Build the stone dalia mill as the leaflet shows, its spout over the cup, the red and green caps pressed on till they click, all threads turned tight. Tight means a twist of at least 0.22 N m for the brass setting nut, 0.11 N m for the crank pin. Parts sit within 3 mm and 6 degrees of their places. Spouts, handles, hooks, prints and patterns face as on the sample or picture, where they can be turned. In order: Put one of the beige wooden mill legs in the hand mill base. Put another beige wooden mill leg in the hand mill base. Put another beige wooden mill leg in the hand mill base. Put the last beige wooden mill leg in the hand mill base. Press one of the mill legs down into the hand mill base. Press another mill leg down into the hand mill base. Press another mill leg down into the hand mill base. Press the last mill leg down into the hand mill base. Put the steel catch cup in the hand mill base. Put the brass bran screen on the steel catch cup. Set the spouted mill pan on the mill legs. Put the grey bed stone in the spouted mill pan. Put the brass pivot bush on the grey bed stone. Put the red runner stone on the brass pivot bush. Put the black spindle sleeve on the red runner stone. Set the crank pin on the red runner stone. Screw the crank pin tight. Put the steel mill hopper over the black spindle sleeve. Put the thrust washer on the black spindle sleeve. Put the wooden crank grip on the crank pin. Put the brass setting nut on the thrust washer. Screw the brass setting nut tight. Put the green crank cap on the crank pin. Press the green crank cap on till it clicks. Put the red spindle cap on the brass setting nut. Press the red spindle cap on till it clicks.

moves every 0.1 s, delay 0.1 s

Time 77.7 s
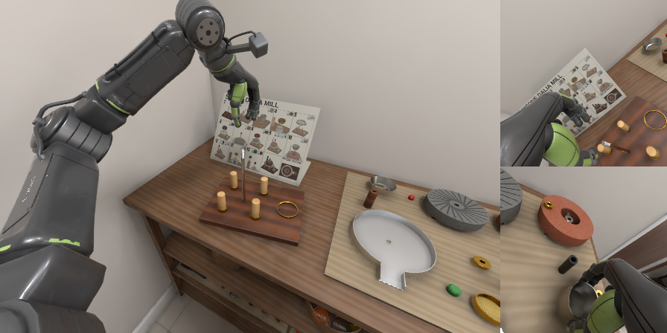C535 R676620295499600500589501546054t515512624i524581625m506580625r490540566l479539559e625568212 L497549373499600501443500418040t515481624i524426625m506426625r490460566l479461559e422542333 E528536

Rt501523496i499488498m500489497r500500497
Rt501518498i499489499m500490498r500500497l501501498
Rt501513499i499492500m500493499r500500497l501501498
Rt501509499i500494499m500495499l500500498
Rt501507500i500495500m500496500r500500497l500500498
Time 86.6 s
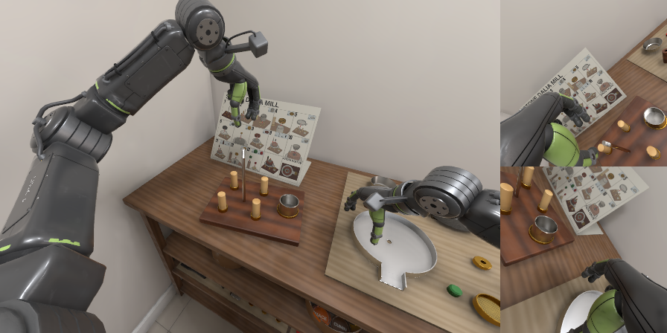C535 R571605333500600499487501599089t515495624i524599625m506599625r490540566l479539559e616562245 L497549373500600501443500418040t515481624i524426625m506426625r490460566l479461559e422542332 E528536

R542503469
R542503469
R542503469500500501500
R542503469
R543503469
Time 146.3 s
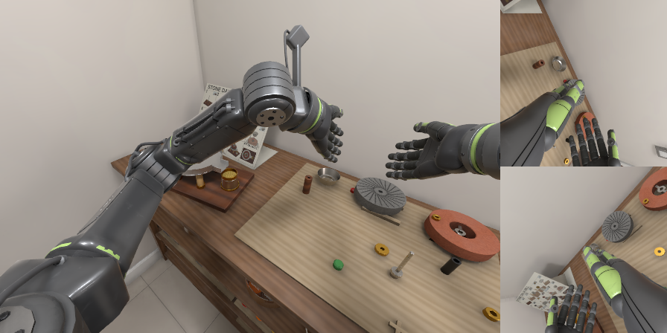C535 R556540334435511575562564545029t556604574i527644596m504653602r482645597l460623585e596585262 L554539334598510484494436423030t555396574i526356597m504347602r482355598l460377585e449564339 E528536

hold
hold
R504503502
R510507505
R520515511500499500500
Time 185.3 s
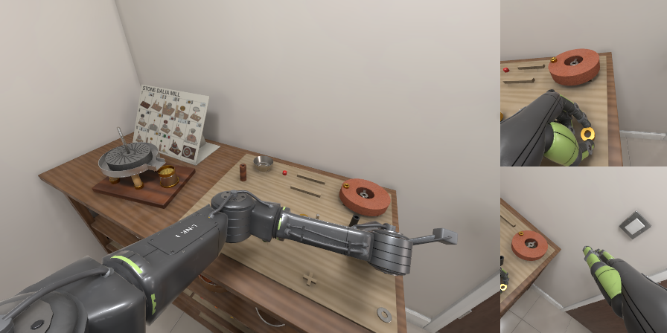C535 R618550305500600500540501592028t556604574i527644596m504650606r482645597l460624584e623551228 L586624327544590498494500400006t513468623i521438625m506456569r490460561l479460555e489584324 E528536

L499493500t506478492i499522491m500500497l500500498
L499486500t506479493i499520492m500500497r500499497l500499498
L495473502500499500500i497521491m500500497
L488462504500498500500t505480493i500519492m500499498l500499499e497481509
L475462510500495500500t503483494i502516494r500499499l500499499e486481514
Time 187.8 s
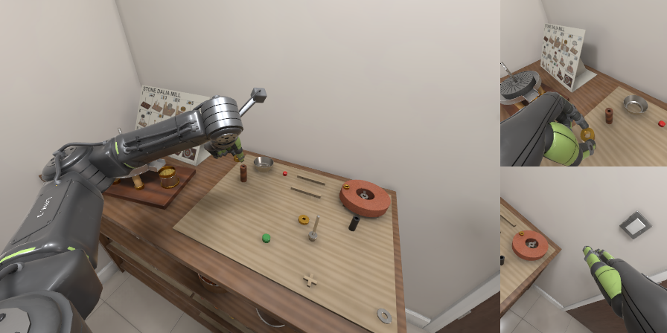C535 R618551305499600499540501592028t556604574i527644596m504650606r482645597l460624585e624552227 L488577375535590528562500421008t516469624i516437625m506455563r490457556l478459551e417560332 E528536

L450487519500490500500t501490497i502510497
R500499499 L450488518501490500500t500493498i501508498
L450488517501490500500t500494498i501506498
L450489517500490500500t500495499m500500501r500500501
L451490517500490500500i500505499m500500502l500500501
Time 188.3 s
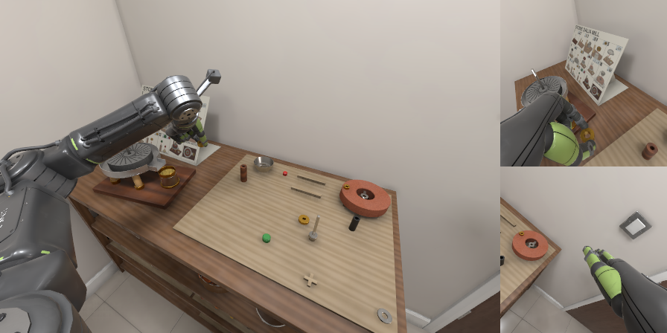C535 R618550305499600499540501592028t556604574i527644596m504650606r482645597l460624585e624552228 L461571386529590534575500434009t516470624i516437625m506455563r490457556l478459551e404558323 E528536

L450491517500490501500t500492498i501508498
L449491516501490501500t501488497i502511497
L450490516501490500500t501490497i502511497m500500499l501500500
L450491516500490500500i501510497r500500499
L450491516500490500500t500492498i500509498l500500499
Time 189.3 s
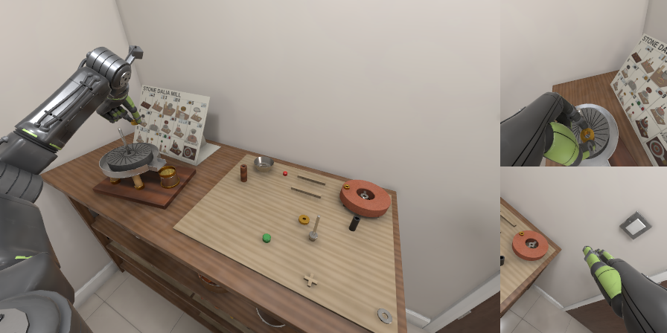C535 R618550305500600499540501592028t556604574i527644596m504650606r482645597l460624585e624552228 L407562407516590541594500465009t515470624i515437625m507455563r490457556l478458551e395556316 E528536

L459499513500491501500t500496499i500504499r500501503l501501503
L468507510500493501500t501493498i501507498m500500502
L482512506501496501500t501492498i501508498m499500500r500499500l500499500
L494513501m500500499r500499498
L500508498t500491498i501509498m500500498l500499498
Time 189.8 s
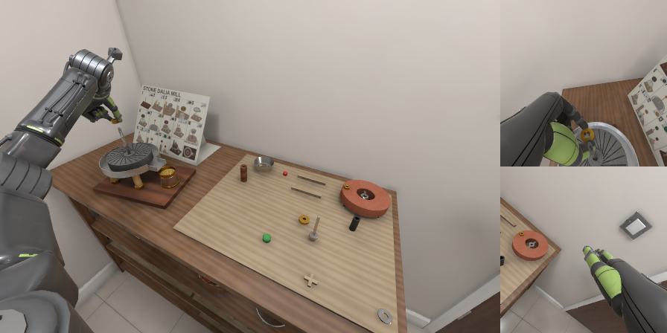C535 R618550305500600499540501592028t556604574i527644596m504650606r482645597l460624585e624552227 L389566413510590543597501477009t515470624i515437625m506456565r490457558l478459553e397556317 E528536

Lr500500498
Lt500492498i501508498m500499498
Lt501494499i501506498m500500499
Lt501496499i501505499m500500501r500500501l501500501
Lt501497499i501503499m500501503r500501502l501501502
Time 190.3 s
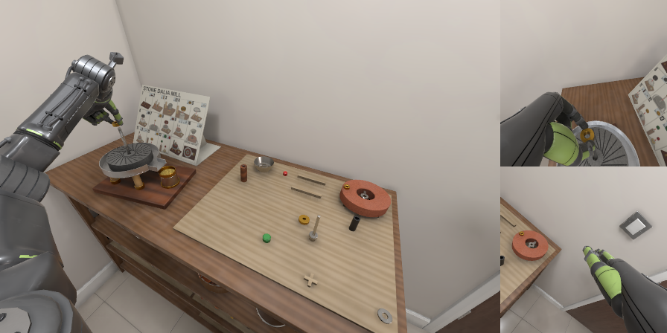C535 R618550305500600499540501592028t556604574i527644596m504650606r482645597l460624585e624552227 L389567413509590543597501477009t515470624i515437625m507455563r490457557l478458552e396556317 E528536

L501498498t500497499m500501504r500501503l501501503
L502498498t500498499i500502499m500501504r500501503l500501503
Lt500495499i500505499m500500503r500501503l500501502
Lt501491498i501509498m500500501r500500501l500501500
Lt501486497i502513496m500499498r500499498l500499498
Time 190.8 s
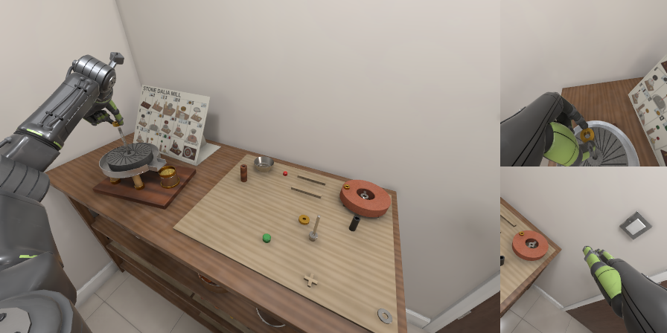C535 R618550305500600499540501592028t556604574i527644596m504650606r482645597l460624585e624552227 L390567413509590543597501477009t515470624i515436625m507457568r490459561l478460555e396556317 E528536

Lt501487497m500500497r500500497l501499498
L501499499t500491498i501510497m500500497r500499497l501499498
L502502499t501493498i501507498m500500497r500499497l500499498
L502504500t501495499i501505499r499499498
L501504499499500500500t500496499i500504499m500499501r499500500l500500501
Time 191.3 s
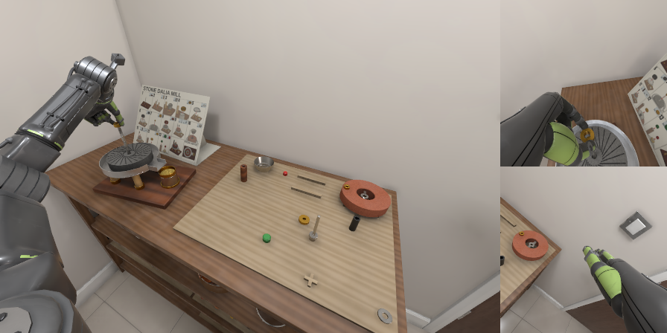C535 R618550305500600499540501592028t556604574i527644596m504650606r482645597l460624585e624552228 L390569413509590543597501477009t515470624i516437625m507456564r490457557l478458552e396557317 E528536

L501504499t500497499i500503499m500500503r500501502
L501503498t500498499i500503499m500500504r500501503l501501503
L500502498i500502499m500501504r500501503l501501503
Lt501495499i501505499r500501503
Lt501490498i502509498m499500500r500500501l501500500
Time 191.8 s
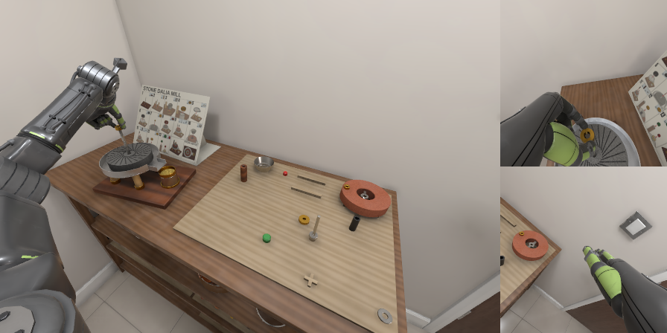C535 R618550305500600499540501592028t556604574i527644596m504650606r482645597l460624585e624552227 L390571413509590542597501477009t515471624i515436625m507457569r490459561l479460555e396557317 E528536

Lt501485496i502514496m500499498r500499498l500499498
Li502515495m500500497
L501501499t500489497i501512496m500500497r500499497l500500498
L501507499t501491498i502510497m500500497r500499497l500499498
L500515498t501492498i501508498
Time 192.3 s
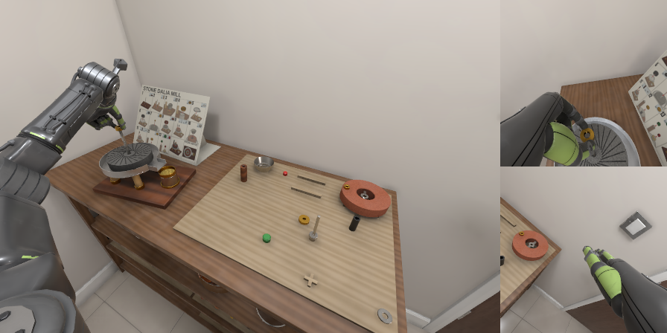C535 R618550305500600499540501592028t556604574i527644596m504650606r482645597l460624585e624552228 L390572413510590542597501477008t515469624i515437625m507456565r490458558l478459553e396557317 E528536

L500523498t501493498i501507498m500499498l500499498
L500527498t501494499i501506499m500499500
L501528498t501495499i501505499r500500501l501501501
L500527498m500500502
L500526498t500497499i500504499m500501503r500501502l501501502
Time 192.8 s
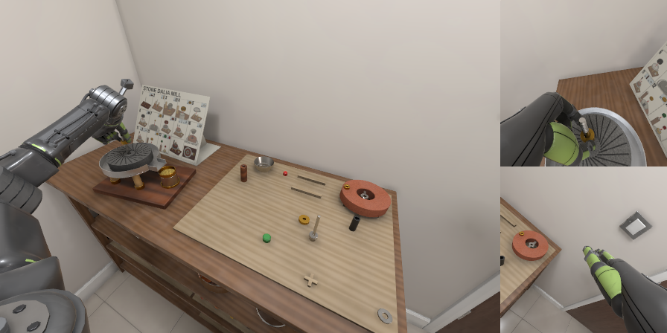C535 R618550305500600499540501592028t556604574i527644596m504650606r482645597l460624585e624552227 L390587413509590542597501477009t515470624i516437626m507455564r490457557l479459552e393560313 E528536

L500522498i500503499m500501503r500501503l500501502
L500515499t500498499m500501503r500501503l500501503
L500508499i500502499m500500503r500501503
Lt500495499i501505499
L501499498t500491498i501509498m500499500r500500499
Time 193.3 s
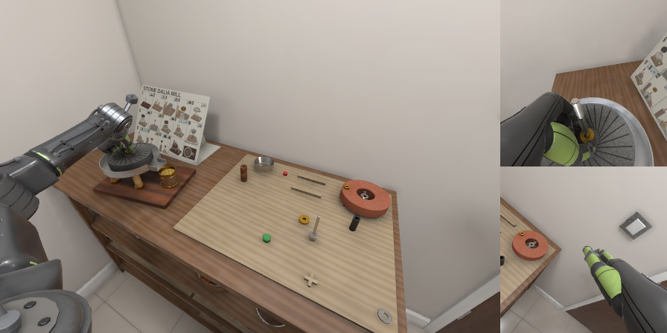C535 R618550305500600499540501592028t556604574i527644596m504650606r482645597l460624585e624552227 L390595413510590542597500477009t515471624i515436625m507457568r490459561l478460555e392561312 E528536

Lt501486496i502513496m500499498r500499498l500499498
Li502514496m500500497r500500497l501499498
Lt500493498i501507498m500500499r500500499l500500499
L500498499t500499500i500501500m500500502r500501501l500501501
L500497499t500503500i500497500m500500502
Lt500504500i500495500r500500502
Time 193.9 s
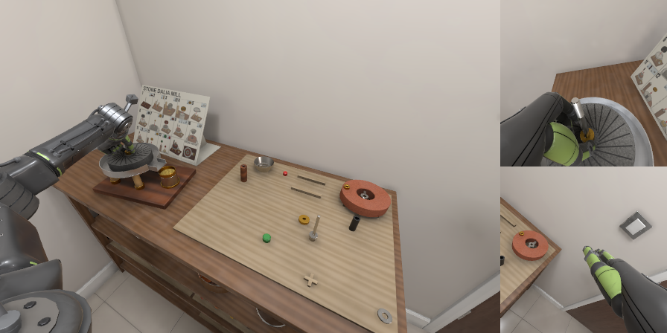C535 R618550305500600499540501592028t556604574i527644596m504650606r482645597l460624585e624552228 L390595413510590542597500477009t515470624i515436625m507456568r490459560l478460554e392561312 E528536

L501494499t500509500i500491500m500500502r500500502l500500502
L501488498i500492500m500501503
L501478498501500501500m500501504r500501503
L500466499m499500504r500501503l501500502
L500457499500500500500r500500502
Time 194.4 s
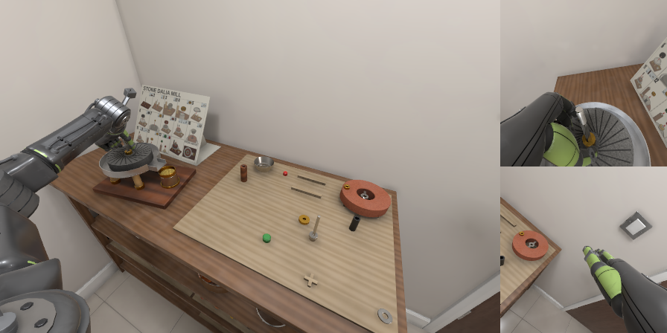C535 R618550305500600499540501592028t556604574i527644596m504650606r482645597l460624585e624552228 L390589413509590543597501477022t515479624i515427625m507457572r490460563l478460557e392561313 E528536

L501455499r500500502
L501461499m500500501l500500501
L501472499l500500501
L500483499
Rm500499500 Ll500501501
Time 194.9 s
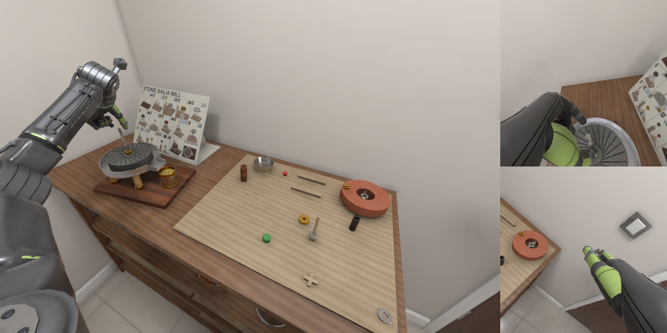C535 R618550305500600499540501592028t556604574i527644596m504650606r482645597l460624585e624552228 L390569413509590542597501477023t515480624i516426625m506457574r490460566l479460559e397558318 E528536

Rm500503496
hold
L501498498
Lt503499501i499497500m500500501
Lt526486499i500483500m500501511r499499503l500500501
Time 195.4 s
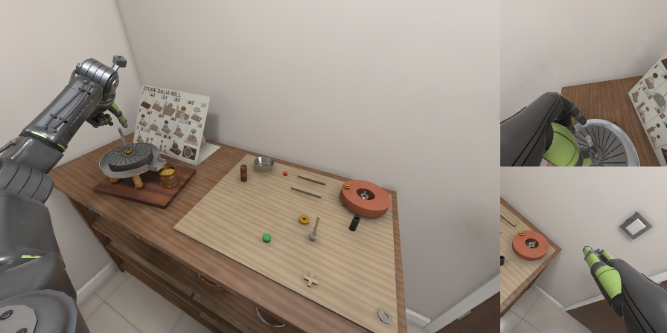C535 R618550305500600499540501592028t556604574i527644596m504650606r482645597l460624585e624552228 L390569413509590543597501477024t515480624i515426625m506457574r490460566l478461560e397558318 E528536

Lt547465487i503456491m498475544r498494530l500501511
Lt549446470i507443480m497424547r494456554l494481539
Lt525437457i508454477m499393514r494411538l484441540
Lt495446460i508475483m500414485r497406506l481419514
Lt485467474i505491492r495440482l483435489
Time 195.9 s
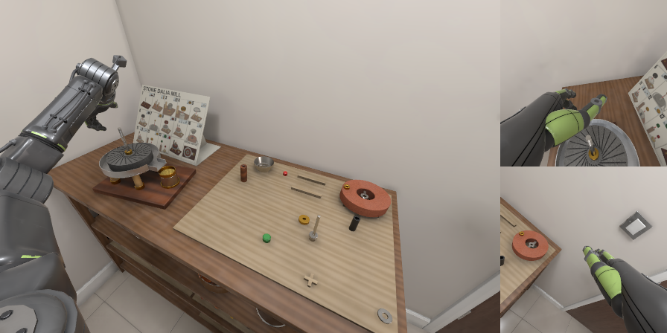C535 R618550305500600499540501592028t556604574i527644596m504650606r482645597l460624585e624552228 L390569413509590543597501477036t572419591i522366606m504370620r486398621l469427605e397558318 E528536

Lt488486490i504494493m500489490r498479486l494469482
Lt494496498i502496495m500497496r498491491l500490491
R500500501500501501500 L503499497r499494494
R499503505501503504500 L509499495501501499500t498500501e494498495
R498507511501505508500 L518499491502503497500i500499499l500499498
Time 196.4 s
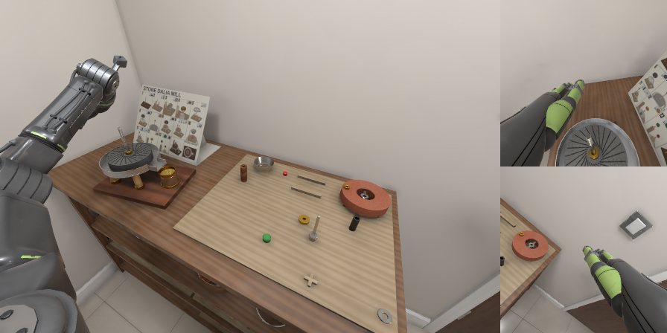C535 R618551306497600499541502591028t556604574i527644596m504650606r482645597l460624585e624552228 L392569413510590543597501477029t555396575i527357597m504347602r483356598l460377585e396557317 E528536

R497511517501508512500 L529500485503504495500t500500499
R497514520502509515500 L539501480504506494500t500500499
R496514521502510515500 L546501478504507493500l500499499
R496514521502510515500 L550502478504507493500
R496513521502510515500 L551503479504508493500t500499500l500498498
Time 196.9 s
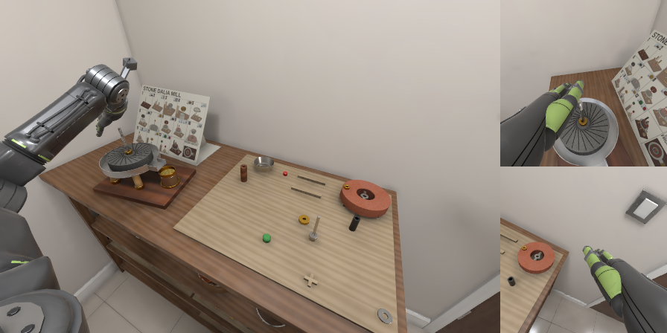C535 R615557316475597504553511584028t556604574i527644596m504650606r482645597l460624585e622556234 L410570404522585547594493468030t555396574i527356597m504347602r483356598l460378586e391557311 E528536

R496514521502510515500 L551503480504508492500l500498498
R496514521502510514500 L551502481504508492500
R496515521502509514500 L552503482504508492500
R496514521502509515500 L553503484503508492500t501501500
R496515521502510515500 L554504486502508491500l500501500
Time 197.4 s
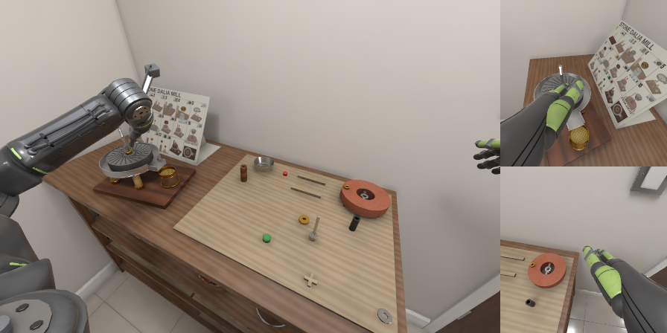C535 R612565329451586514562524574028t556604574i527644596m504650606r482645597l460624585e619561240 L438572394540578549587484454029t555396574i527356597m504347602r482356598l460376584e389558309 E528536

R495514521502510515500 L553504487501507491500t500501500e511504514
R495514520503510515500 L552504488500507491500l500501501e514504516
R495514520504510514500 L553504489499507491500
R495515520505510513500 L553504490499507491500t499499500
R494515520506510514500 L554505492499507491500
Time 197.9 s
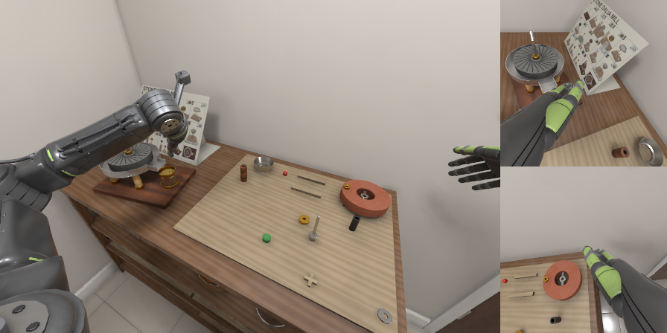C535 R609572341433568529567538564028t556604574i527644596m504650606r482645597l460624585e616568245 L467575387558570542577470443030t555397574i527356597m504347602r482356598l460377585e395560316 E528536

R495516520506510514500 L554505493500507491500
R495515520505510514500 L553505494500507491500t501500500
R494515520505510514500 L553505495500507491500t501500500e527509518
R494515520505510514500 L553506496500507492500e528510517
R493515520505510514500 L554506495500507492500e530512516
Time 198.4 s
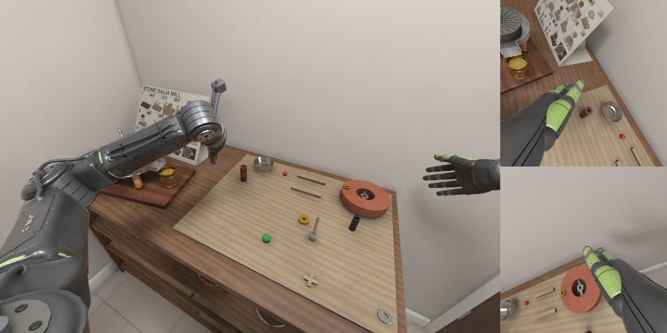C535 R605581354425545548566550556028t556604574i527644596m504650606r482645597l460624585e612578247 L497578383574559533563458435029t556396574i527356597m504347602r483356598l460377585e409566326 E528536

R493515520505510514500 L554507495499507491500t501501500e533512515
R493516520505510514500 L553506495499507491500
R493516520506510514500 L553506495500507491500t499500500
R494514517505508512500 L553506496500507491500t499500500
R496513510503505507500 L553506496500507492500
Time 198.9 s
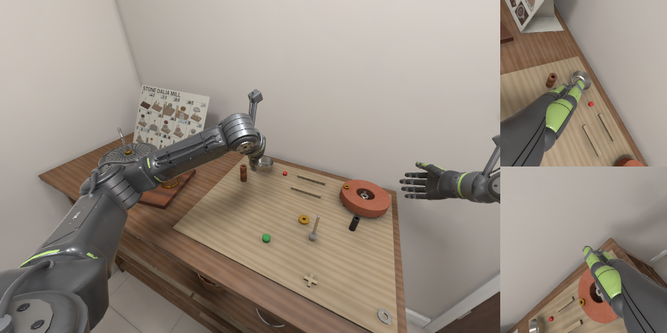C535 R602589367427518566560562550028t556604574i527644596m504650606r482645597l460624585e604589251 L529582380587545520544447427030t556396574i527356597m504347602r483356598l460377585e430574334 E528536

R498510503 L554506495500507492500e537510506
L554506495500506491500e537510504
L554505495500506491500e538510502
L553507495499507491500e539510500
L553506496499507491500e539509498
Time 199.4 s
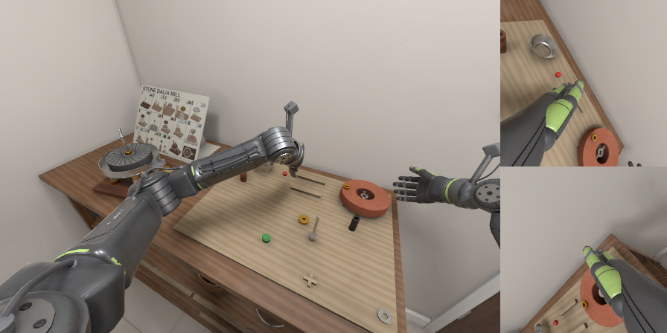C535 R601592368428516567560563550028t556604574i527644596m504650606r482645597l460624585e603591251 L556585377594533509528441424030t555396574i527356597m504347602r483356598l460377585e446579336 E528536

L553506496500506491500e541508496
L551506496500506492500e541506494
L548505496500506492500e540504493
R499499499 L538506497500504494500
L522508499500502496500
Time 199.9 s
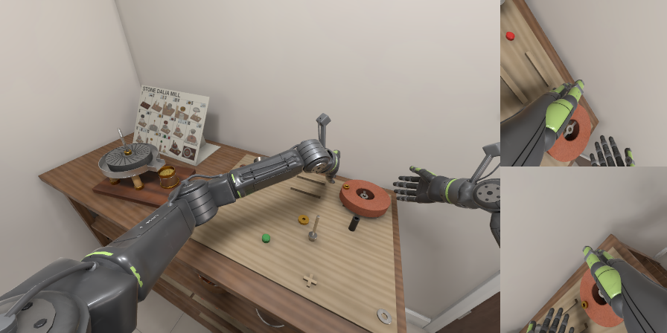C535 R601592368428516567560563549028t556604574i527644596m504650606r482645597l460624585e602591251 L586589374598517496508437423030t555396574i527356597m504347602r483356598l460377585e470583332 E528536

L508508500
L500504500
hold
hold
hold
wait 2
